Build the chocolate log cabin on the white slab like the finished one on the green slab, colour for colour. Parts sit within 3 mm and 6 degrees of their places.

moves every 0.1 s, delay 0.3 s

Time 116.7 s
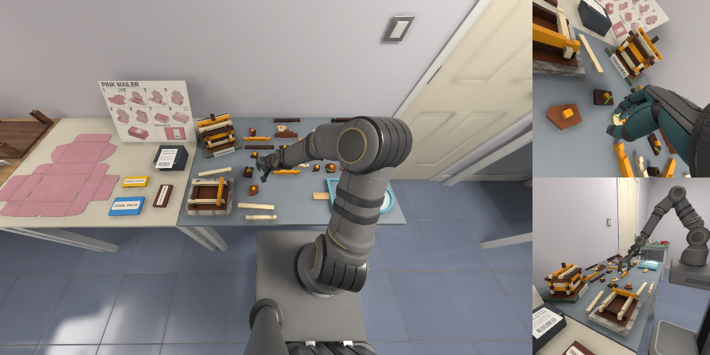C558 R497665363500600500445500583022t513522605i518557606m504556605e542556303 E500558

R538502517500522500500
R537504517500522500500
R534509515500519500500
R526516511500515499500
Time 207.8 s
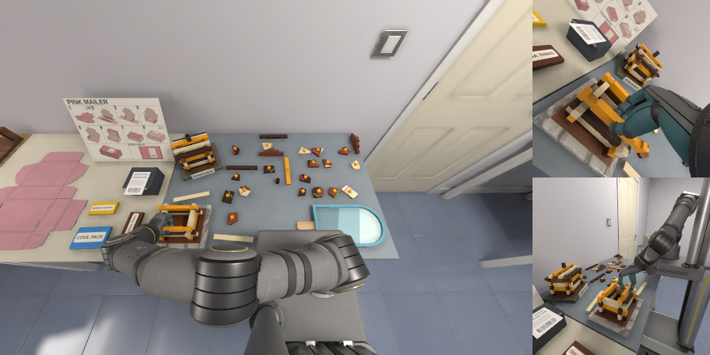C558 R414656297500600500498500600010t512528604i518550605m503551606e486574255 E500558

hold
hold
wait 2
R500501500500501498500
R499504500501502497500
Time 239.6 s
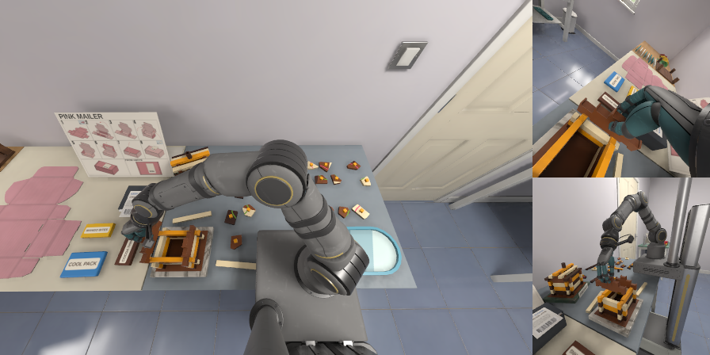C558 R408643284500599483400500500010t513528604i518550605m503551604e504562292 E500558

hold
hold
hold
hold
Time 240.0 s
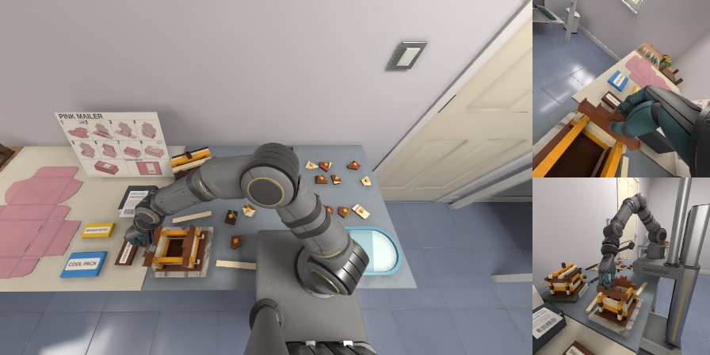C558 R407647282500599483400500499010t513528604i518550605m503551604e502564292 E500558

Rm500497499
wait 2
R502500502499499501500
R502501503498499501500
R502503503
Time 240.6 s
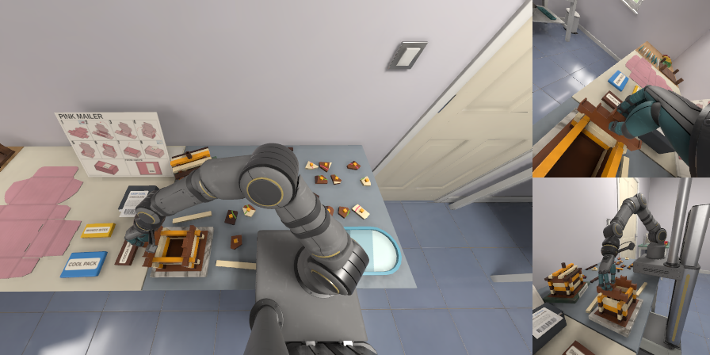C558 R407648282500599483400500499010t513528604i518550605m503551604e502564292 E500558

R502504503
R501506501
R501508501
R501508501
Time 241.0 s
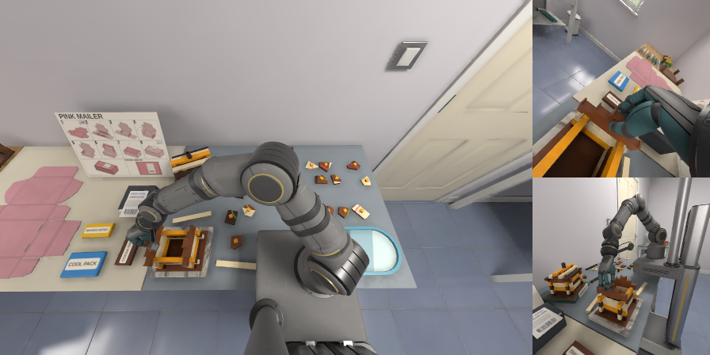C558 R407649283500598481400499498010t513528604i518550605m503551605e502565294 E500558

R501507501
R501504500
R501502500
hold
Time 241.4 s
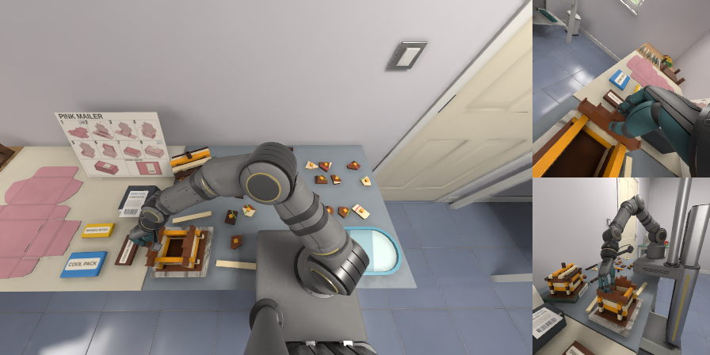C558 R407651283500598481400499498010t513528604i518550605m503551605e501566295 E500558

hold
hold
hold
hold
Rt500504499i500497499m500499500
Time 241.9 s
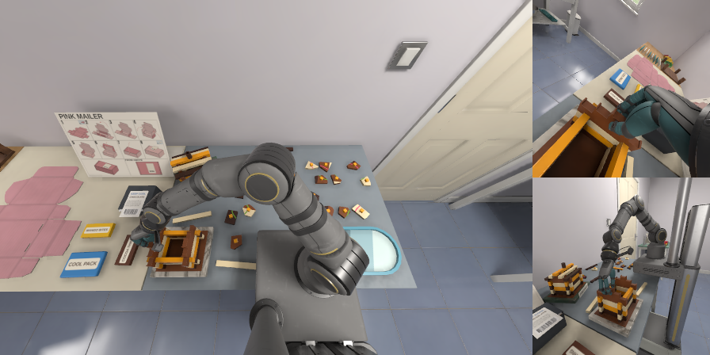C558 R407653283500598481400499498011t513527605i518551605m503551605e501567295 E500558

Rt499500500i500499500m500499500
Rt500499500i500501500m500501500
Rt500498500i500502500m500502500
Rt500498500i500503500m500503500
Rt500497500i500503500m500503500
Rt500496500i500503500m500503500
hold
Ri500502500
Rm500501500
hold
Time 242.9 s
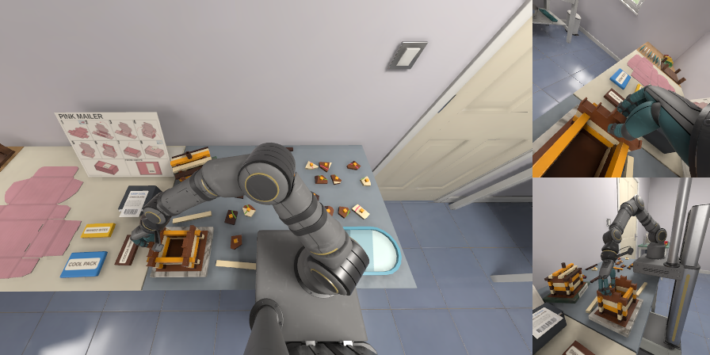C558 R407653283500598481400499498018t513524605i518555605m503555605e501567295 E500558

hold
R501494501
R501488501
R502477502
R504466503500502500500
R510466510500506500500
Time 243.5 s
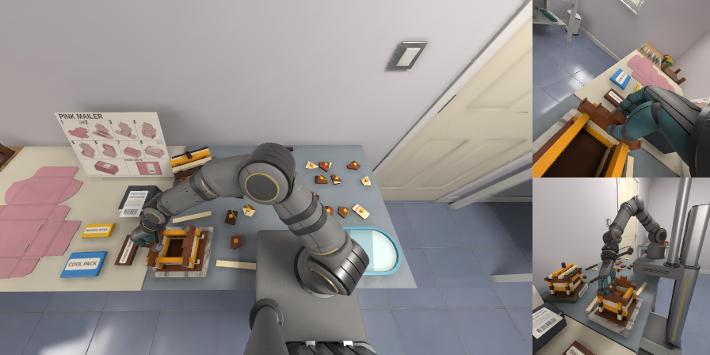C558 R407652283500598481400499498022t513522605i518557605m503556605e501566295 E500558

R520477519501513500500
R527493528502517500500t500497500i500503500m500503500
R531504532502520500500
R531510534502520499500
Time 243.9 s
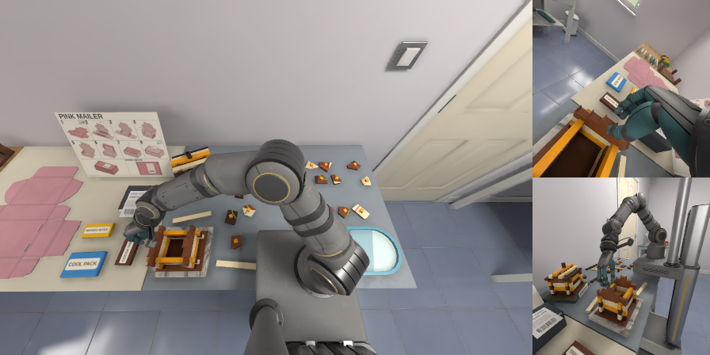C558 R408643284499598481400499500022t513522605i518557605m503556605e505562293 E500558

R532513534502521499500
R531513533503520499500
R532513533503520499500
R531513533502520499500
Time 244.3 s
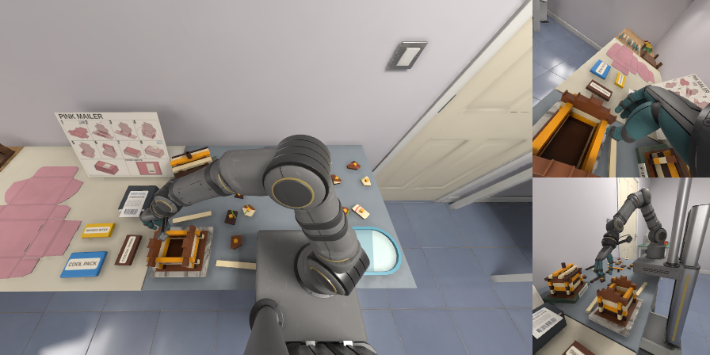C558 R418642295495599484403499523027t513520605i518559605m503559605e512555288 E500558

R532513533502521498500
R532513533502521498500
R531513533502521498500
R531513534502520498500
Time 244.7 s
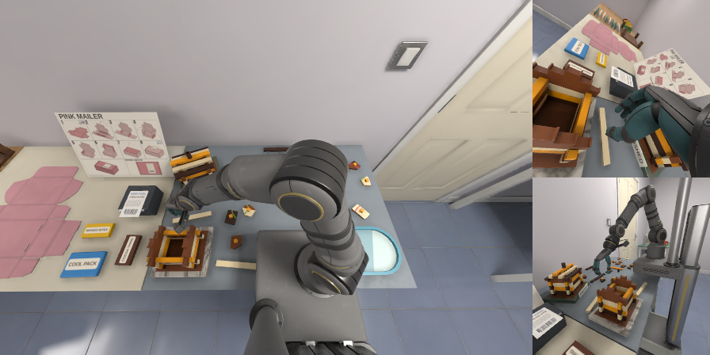C558 R428647307493599488411499546028t513519605i518560605m503559605e514552282 E500558

R531513534502520498500
R531513534502520498500
R531513534502521498500
R532513534502521497500
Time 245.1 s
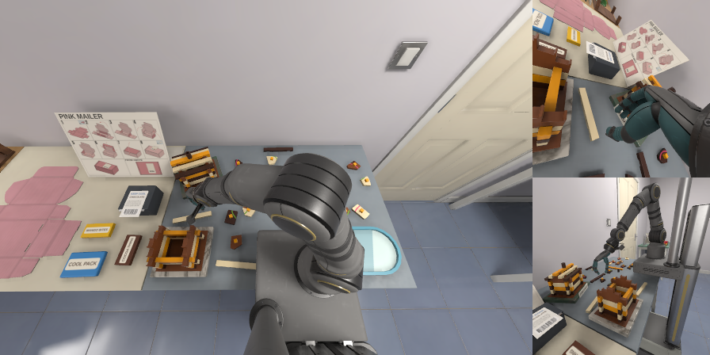C558 R439652318493599492426500568028t513519605i518560605m503559605e512552276 E500558

R531513534502521497500
R531513534502521497500
R530513534501520498500
R531513534501520498500
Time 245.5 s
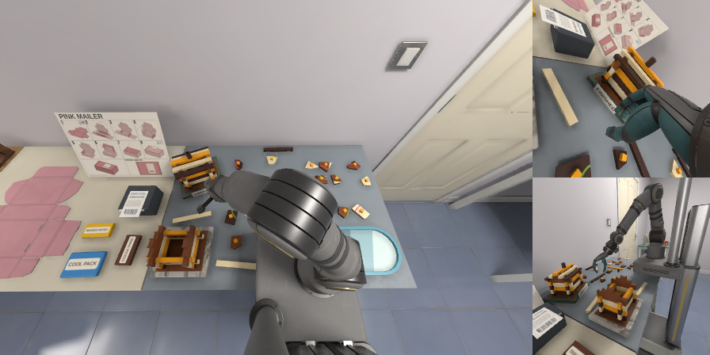C558 R450657330494600496446500584028t513519605i518560605m503559605e507554272 E500558

R531514534501520498500
R531514533501521497500
R530514533501520497500
R527517528500517498500
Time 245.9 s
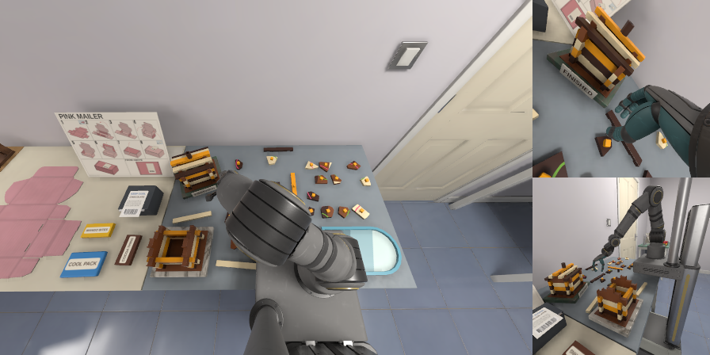C558 R461662342496600498468500595028t513519605i518560605m503559605e500558272 E500558

R521523522500513498500
R513525514500509499500
R507523507
R503516502
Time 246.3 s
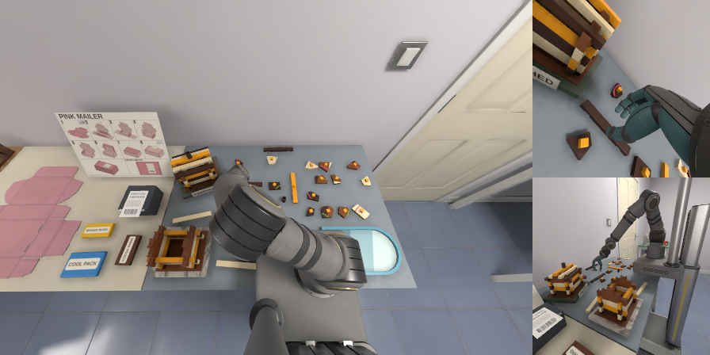C558 R471667354499600500492500600028t513519605i518560605m503559605e493565275 E500558

hold
hold
hold
hold
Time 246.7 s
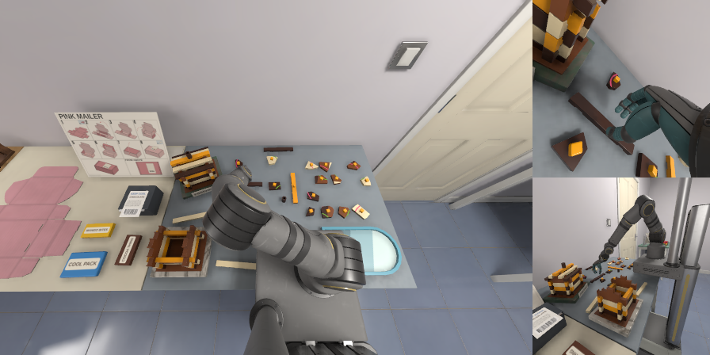C558 R475676357500600500500500600028t513519605i518560605m503559605e488572278 E500558

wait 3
R501506501
R501512502
R501517503
R501517502t500504500i500497500m500498500
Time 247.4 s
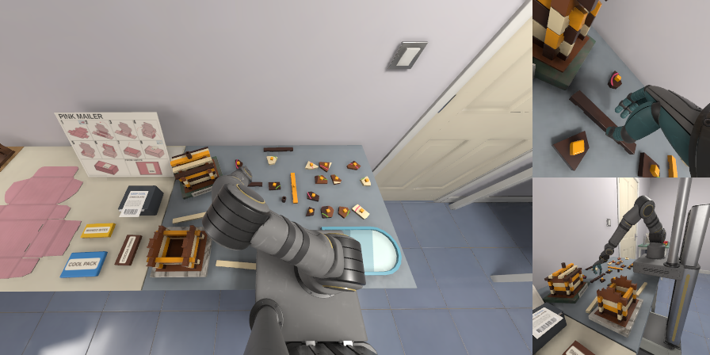C558 R475676357500600500500500600028t513519605i518560605m503559605e488572278 E500558

R501514501t500506500i500495500m500496500
R501509500t500506500i500495500m500496500
R501504501t500505500i500495500m500496500
Rt500503500i500495500m500496500
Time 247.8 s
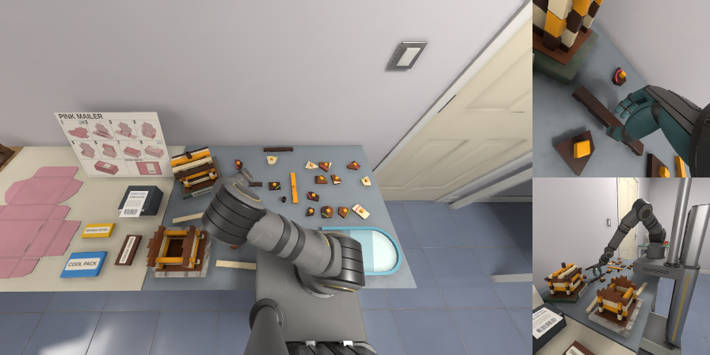C558 R475682358500600500500500600025t513521605i518558605m503558605e486575281 E500558

Rt500499500i500499500m500496501
Rt500504499i500498499m501500500
Rt501509497i499495498m500500499
Rt501511497i499494498m500499498
Rm500498499
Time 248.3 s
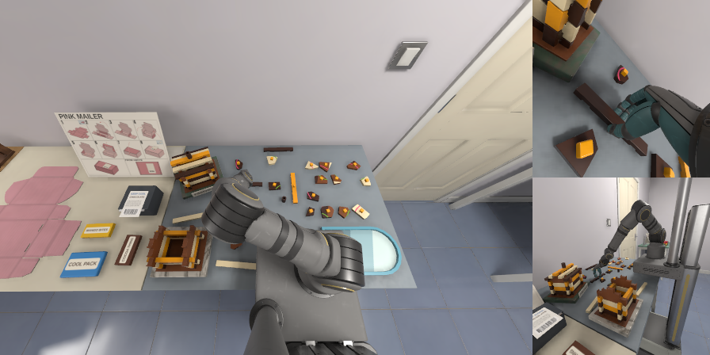C558 R475684358500600500500500600018t513523605i518554606m503553606e485577282 E500558

hold
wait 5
R501492500
R500483500e507487496
R499470497e514476493
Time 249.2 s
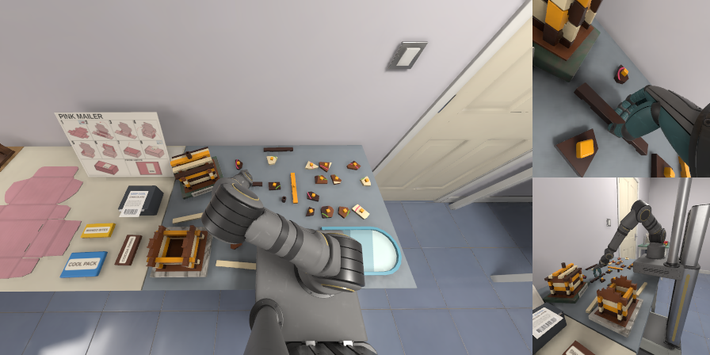C558 R475684358500600500500500600016t513525604i517554605m503554605e485577282 E500558

R496460493
R489454481
R481454468
R474460457
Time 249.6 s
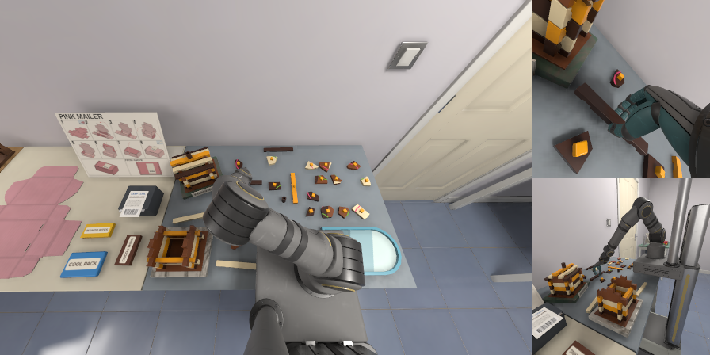C558 R474677357500600500500500600016t513525604i517554605m503554605e487573280 E500558

R471466452
R470471449
R469474447e520487470
R468476446e521487481
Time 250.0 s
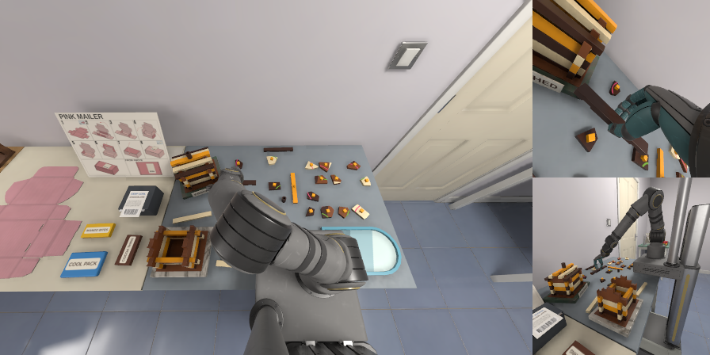C558 R467662346500600500500500600016t513525604i517554605m503554605e495562270 E500558

R468477447500499500500e520488488
R467478447e516490493
R468479447e512494495
R467479446e508496497
